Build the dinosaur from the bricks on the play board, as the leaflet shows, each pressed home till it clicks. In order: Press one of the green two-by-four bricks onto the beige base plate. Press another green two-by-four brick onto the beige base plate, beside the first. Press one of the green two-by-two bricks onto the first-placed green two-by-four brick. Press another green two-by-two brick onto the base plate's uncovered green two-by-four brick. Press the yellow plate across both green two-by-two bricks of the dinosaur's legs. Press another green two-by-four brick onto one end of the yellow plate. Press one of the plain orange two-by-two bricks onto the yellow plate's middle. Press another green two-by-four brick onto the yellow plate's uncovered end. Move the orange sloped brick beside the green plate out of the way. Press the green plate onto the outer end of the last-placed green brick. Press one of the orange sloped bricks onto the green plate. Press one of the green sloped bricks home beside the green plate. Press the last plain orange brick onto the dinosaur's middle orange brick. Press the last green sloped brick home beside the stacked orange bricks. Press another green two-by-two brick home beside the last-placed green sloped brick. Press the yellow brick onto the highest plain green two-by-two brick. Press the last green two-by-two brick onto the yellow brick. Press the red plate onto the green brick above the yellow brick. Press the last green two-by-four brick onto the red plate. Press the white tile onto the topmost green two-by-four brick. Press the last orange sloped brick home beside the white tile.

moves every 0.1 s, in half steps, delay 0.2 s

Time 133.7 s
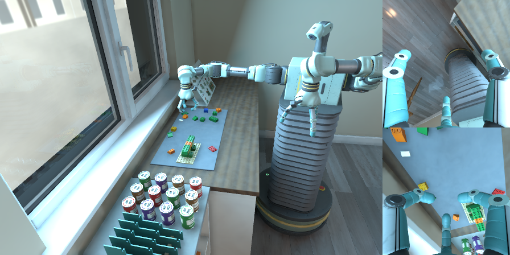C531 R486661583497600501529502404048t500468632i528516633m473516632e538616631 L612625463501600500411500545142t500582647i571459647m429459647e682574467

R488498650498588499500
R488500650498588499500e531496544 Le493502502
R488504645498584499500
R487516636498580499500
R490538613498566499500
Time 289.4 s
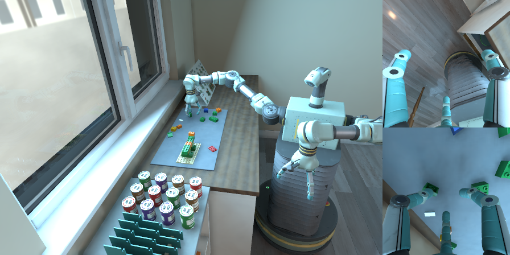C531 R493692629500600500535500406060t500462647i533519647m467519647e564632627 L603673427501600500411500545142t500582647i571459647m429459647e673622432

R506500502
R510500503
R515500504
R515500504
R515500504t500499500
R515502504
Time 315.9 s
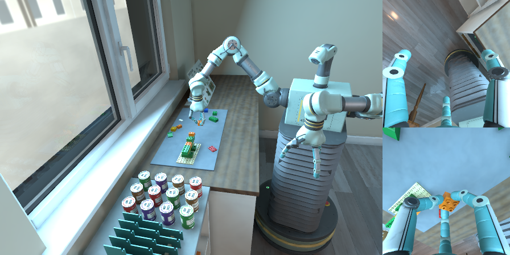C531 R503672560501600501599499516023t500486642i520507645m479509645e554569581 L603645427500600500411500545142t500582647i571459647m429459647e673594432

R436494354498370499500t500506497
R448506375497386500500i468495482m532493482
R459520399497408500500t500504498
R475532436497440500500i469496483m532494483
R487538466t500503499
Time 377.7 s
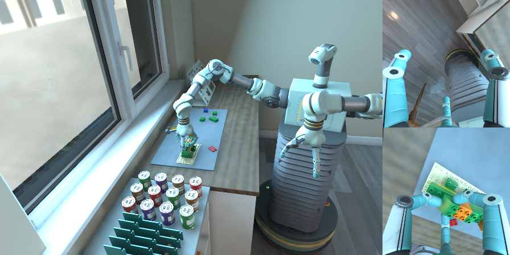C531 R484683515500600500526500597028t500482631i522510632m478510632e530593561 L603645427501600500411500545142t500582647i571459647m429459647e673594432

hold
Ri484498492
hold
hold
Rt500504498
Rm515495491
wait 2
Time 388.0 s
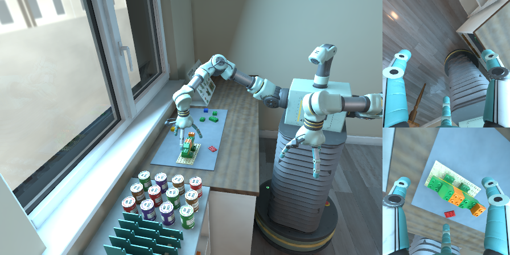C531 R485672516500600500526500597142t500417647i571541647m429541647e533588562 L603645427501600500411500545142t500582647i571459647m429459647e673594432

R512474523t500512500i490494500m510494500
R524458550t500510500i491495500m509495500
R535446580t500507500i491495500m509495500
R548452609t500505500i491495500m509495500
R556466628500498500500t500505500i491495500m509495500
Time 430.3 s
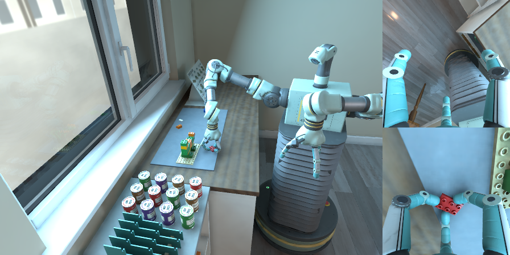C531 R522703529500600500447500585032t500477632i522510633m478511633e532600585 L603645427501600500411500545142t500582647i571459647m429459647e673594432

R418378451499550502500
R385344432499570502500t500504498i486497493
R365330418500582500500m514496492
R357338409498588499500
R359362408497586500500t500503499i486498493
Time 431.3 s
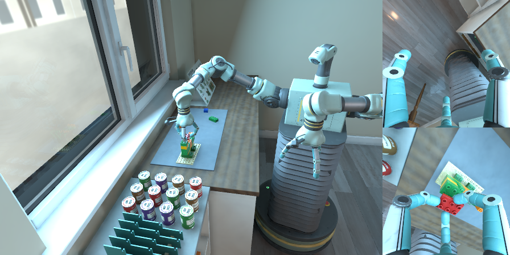C531 R485665507500600500521500598031t500479631i522511633m478511633e532589560 L603645427501600500411500545142t500582647i571459647m429459647e673594432

hold
hold
Rm514498492
R503498503499500502500i486498492
hold
Rt500501500
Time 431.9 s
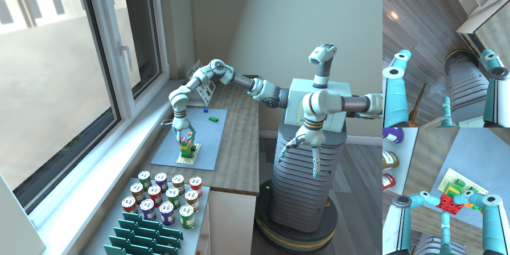C531 R482668504500600499528501596031t500479631i522511633m478511633e531592554 L603645427501600500411500545142t500582647i571459647m429459647e673594432

hold
hold
R503498500m515498492
R500500500500498500500
R500502500
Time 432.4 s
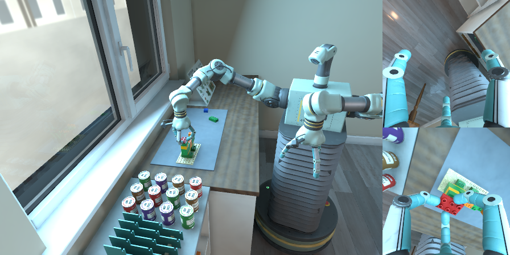C531 R482668505500600498528502596031t500479632i522511633m478511633e531592555 L603645427501600500411500545142t500582647i571459647m429459647e673594432

R500504500i485498492
R503506500m515499492
R503508500
R504506501t500500501
Rt500500501
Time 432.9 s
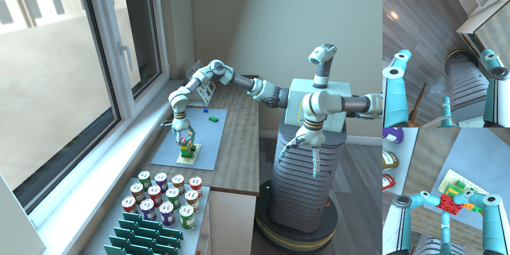C531 R481669504500600499527501596031t500479632i522511633m478511633e530592554 L603645427501600500411500545142t500582647i571459647m429459647e673594432

Rt500500499
hold
hold
Rt500500501
Rt500500501
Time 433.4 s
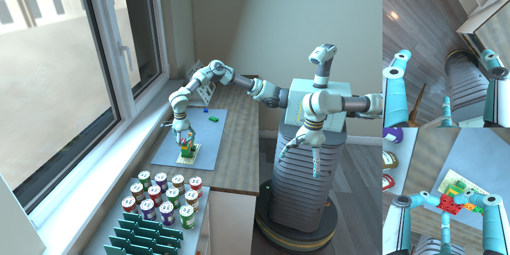C531 R481670504500600498527502596031t500478631i522511633m478511632e530593554 L603645427501600500411500545142t500582647i571459647m429459647e673594432

Rt500504497i488495493m512495494
hold
hold
R503496503
R503490503t500504498m512496494
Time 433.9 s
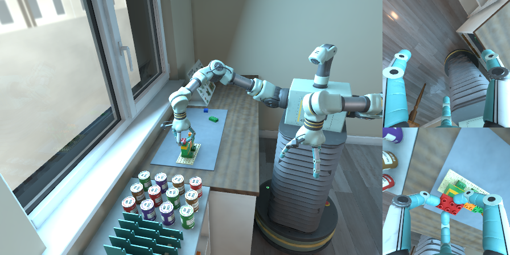C531 R481670504500600499527501596031t500478631i522510633m478510632e530593554 L603645427501600500411500545142t500582647i571459647m429459647e673594432

R504490501i488496494
R506492502
R506498502
R506504502
R504506501
hold
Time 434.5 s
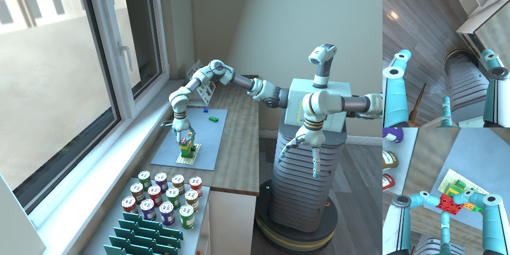C531 R481669504500600498527502596031t500478631i522510633m478510632e530592555 L603645427501600500411500545142t500582647i571459647m429459647e673594432

hold
Rm512497494
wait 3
Rt500502499i493498497m506498497
R503498503t500499500i499500500m501500500
Rt500498500i501501500m499501500
Rt500497500i503502500m497502500
Rt500496500i504502500m496502500
Rt500494500i505503500m495504500
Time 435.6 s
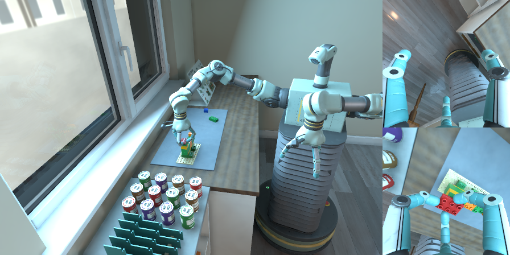C531 R482670504500600499527501596032t500477631i523511633m478510632e530593554 L603645427501600500411500545142t500582647i571459647m429459647e673594432

R504494501t500494501i503503500m497503500
Ri501503500m499503500
Rt500498501
hold
R503490500m500501500
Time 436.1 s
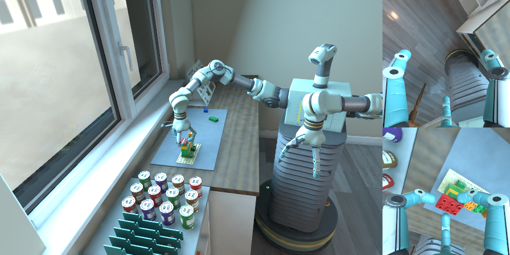C531 R482670504500600499527501596045t500469632i527515633m473515632e530593555 L603645427501600500411500545142t500582647i571459647m429459647e673594432

R503482500
R503476500
R503474503
R503480503
R503486503
hold
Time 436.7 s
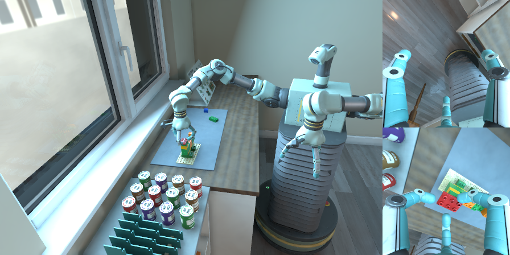C531 R482667504500600499527501596046t500469632i527515633m473515632e531592554 L603645427501600500411500545142t500582647i571459647m429459647e673594432

hold
hold
R504496501502500501500t500502500i496498500m503498500
R503496503t500503500i495498500m504498500
R503496505503500500500i495498500m504498500
R505496507t500505500i495497500m504498500
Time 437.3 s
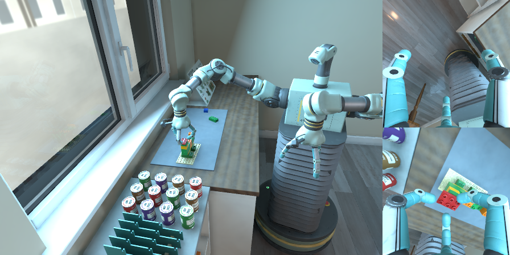C531 R482666504500600499527501596043t500470632i525514633m475515632e531591554 L603645427501600500411500545142t500582647i571459647m429459647e673594432

R505496509t500505500i496497500m504497500
R505496509i496497500m504497500
R505494509t500503500i495497500m504498500
R505494509t500503500i495497500m504498500
R505494509t500503500i495497500m504498500
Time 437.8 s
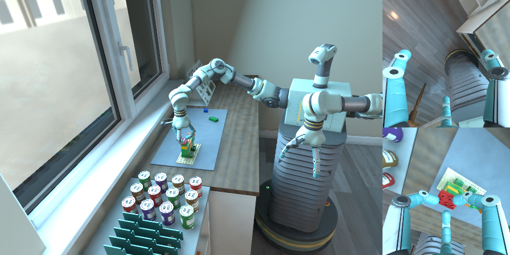C531 R482666506500600500527500596029t500477632i518510633m481511632e531591555 L603645427501600500411500545142t500582647i571459647m429459647e673594432

R507496511t500504500i495497499m504498500
R507496511t500504500i495497499m504498500
R505496509t500504500i495498500m504497500
R506496508t500504500i496498500m504497500
R505496507t500504500i496498500m504497500
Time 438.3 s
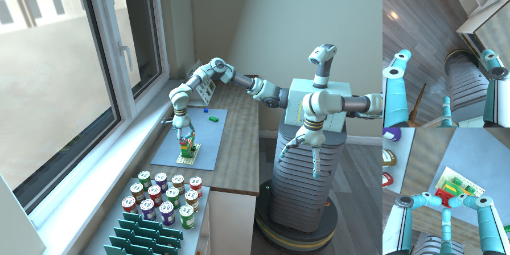C531 R482666507500600500527500596015t500482632i511506632m486508633e531590556 L603645427501600500411500545142t500582647i571459647m429459647e673594432

R505500504t500504500i496497500m504498500
R503506503t500505500i496497500m505498500
R503510503t500505500i497498500m505498500
R503512503t500505500m505497500
R504514501t500505500
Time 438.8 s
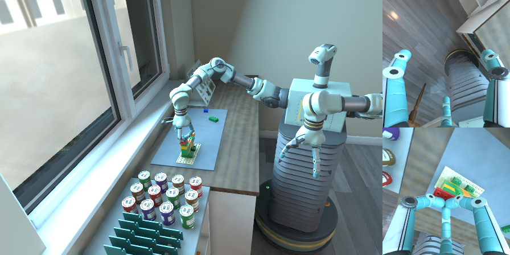C531 R482667508500600500527500596002t500489633i506503633m492504633e531590557 L603645427501600500411500545142t500582647i571459647m429459647e673594432

R504514501t500505500
R502518501t500503498i495498497m505497497
R503522503t500505496i491495494m509495494
Rt500507494i488493490m512493490
Rt500508495i488493491m512493491
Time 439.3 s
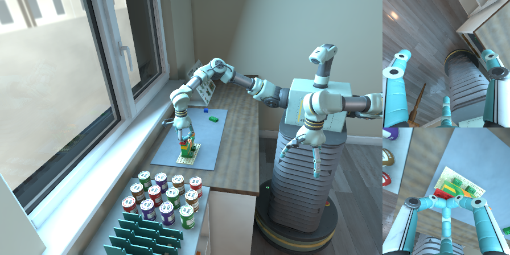C531 R482668508500600500527500596000t500492633i506503633m494504634e531591557 L603645427500600500411500545142t500582647i571459647m429459647e673594432

Rt500507495
R500514503
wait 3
R500506503t500505497i490495494m509495494
R500498503t500501499i496498498m504498498
R502486504m503498498
R503474505t500501499
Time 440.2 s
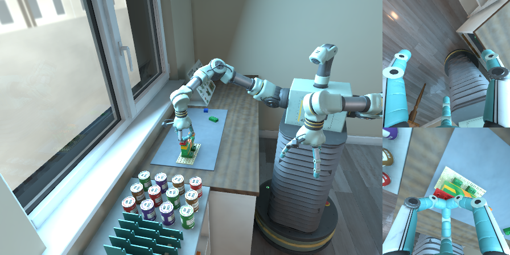C531 R483669508500600500527500596000t500493632i505503632m494503632e530592557 L603645427501600500411500545142t500582647i571459647m429459647e672594432

R510462519499502502500t500501499
R521452538499504502500
R539456576499510502500i497498498
R554472611500516500500m503498498
R565496641500520500500t500495501i504502500m496502500
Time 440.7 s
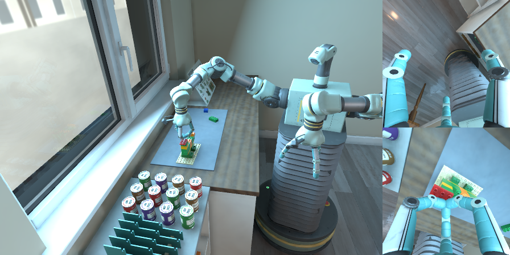C531 R483664511500600499528501596000t500491632i506503633m493503633e532589559 L603645427501600500411500545142t500582647i571459647m429459647e673594432

R573520658501522498500t500483503i517510503m484509502
R578536664501522498500t500476504i522513503m477513503
R581542667501522498500t500479503i521513503m480512503
R582544668501522498500t500489501m488507501
R583548671503524500500i506504500
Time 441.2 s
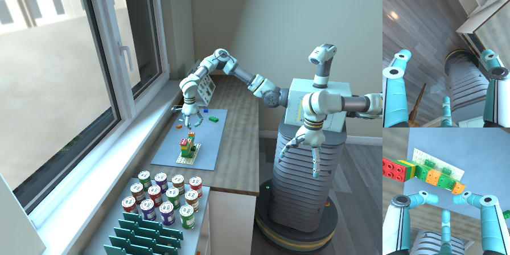C531 R495665537499600499540501592038t500471636i523512636m476513636e540586585 L603645427501600500411500545142t500582647i571459647m429459647e673594432

R581572672503524500500i502501500
R580594671501524498500m500501500
R581594670501524498500
R579578668501524498500i499500500m501500500
R581548670500524500500t500501500
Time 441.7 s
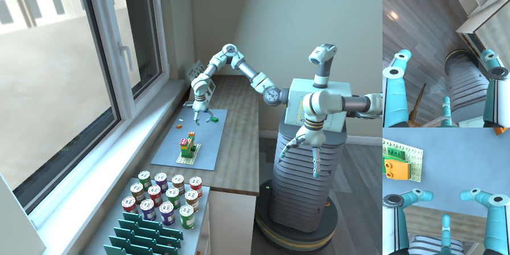C531 R509678569499600499553501585055t500465636i531518636m469518636e556586608 L603645427501600500411500545142t500582647i571459647m429459647e673594432

R582522668500524500500
R581506667500522500500
R579502663501522498500
R568514641501518498500e564478513
R554526614501516498500e529476496
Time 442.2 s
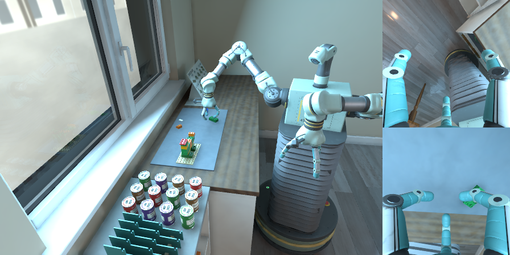C531 R523686600499600499565501576054t500465636i530518636m470517636e575586622 L603645427501600500411500545142t500582647i571459647m429459647e673594432

R537538574e499484489
R520542542
R510532519
hold
hold
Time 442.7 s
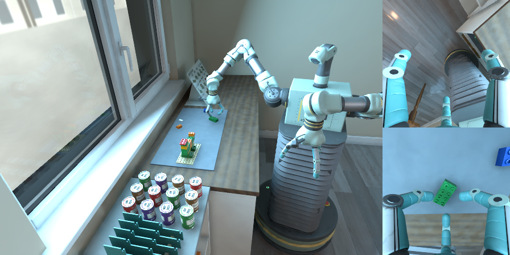C531 R531692618500600500571500570054t500465636i530518636m470517636e582584624 L603645427501600500411500545142t500582647i571459647m429459647e672594432

hold
hold
hold
R502498501
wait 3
R502508501
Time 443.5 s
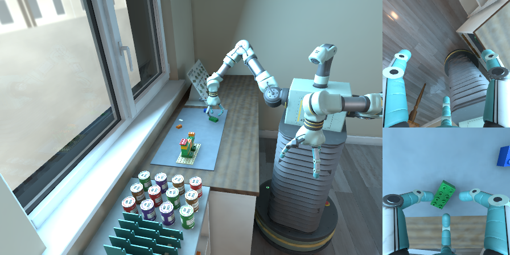C531 R531693618500600500571500570054t500465636i530518636m470517636e581585625 L603645427501600500411500545142t500582647i571459647m429459647e673594432

R502520501
R502530501
R502534501
R503530500
R503522500
R503512500
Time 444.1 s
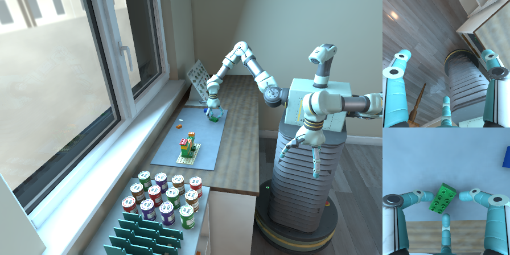C531 R531698619500600500571500570054t500465636i530518636m470517636e579587625 L603645427501600500411500545142t500582647i571459647m429459647e673594432

hold
hold
Rt500502498i496498497m504498497
R502498501t500504496i496497496
Rt500504497i496497497m504498497
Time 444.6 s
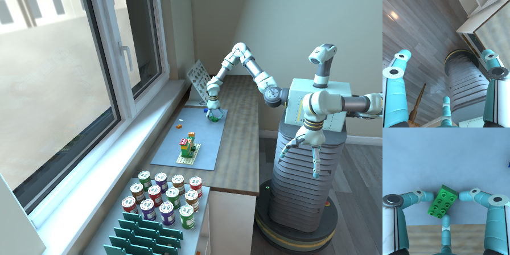C531 R531700618500600500571500570054t500466636i530518636m470517636e577589625 L603645427501600500411500545142t500582647i571459647m429459647e673594432

Ri497498499m503498499
Ri496498500m504498500
Rt500499501i497498498m503498498
Rt500503501i494497497m506496497
Rt500506499i492495495m508495495
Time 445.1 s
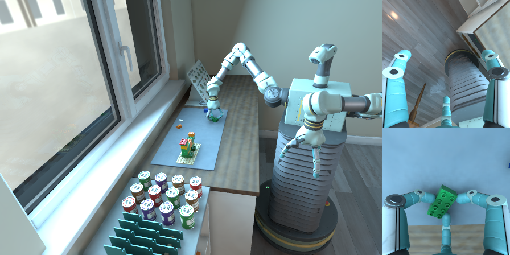C531 R531701618500600500571500570043t500469633i524514633m475515633e577589625 L603645427501600500411500545142t500582647i571459647m429459647e673594432

Ri494496497
Rt500509494i493494497m508494497
Rt500508495i495495498m506495498
Rt500507496i497496499m503495499
Ri497495499
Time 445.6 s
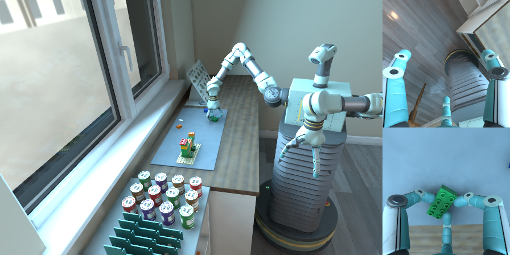C531 R531701618500600500571500570034t500470633i518513630m483513630e577589625 L603645427501600500411500545142t500582647i571459647m429459647e673594432

Rt500508497i496494497m504494497
Rm504493497
R501494498
R495480483500504500500
R486456463500510500500
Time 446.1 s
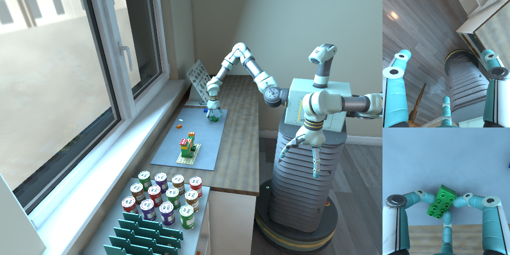C531 R531701618500600500571500570032t500470633i517513630m484513630e577589625 L603645427501600500411500545142t500582647i571459647m429459647e673594432

R470414423500522500500
R455374388500532500500
R442342357500538500500
R435328339500542500500
R433338329498544499500t500508497i497493497m502493497e471434409
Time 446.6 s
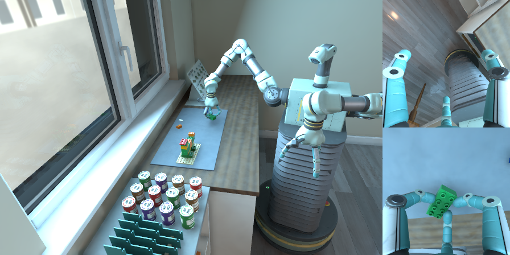C531 R526688607500600500579500562032t500470633i517513630m484513630e576582620 L603645427501600500411500545142t500582647i571459647m429459647e673594432

R433360326498546499500e454472436
R431402325498546499500e427516463
R430440327498546499500e403540464
R429470328498548499500e388540442
R429486328498548499500
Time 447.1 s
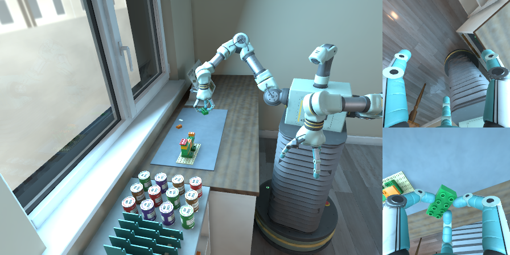C531 R513662576501600501593499537032t500469633i516513630m484512630e571571605 L603645427501600500411500545142t500582647i571459647m429459647e673594432

R432494328500548500500
R433496326499546502500
R433498326499546502500
R432498328497546500500
R430500329497546500500
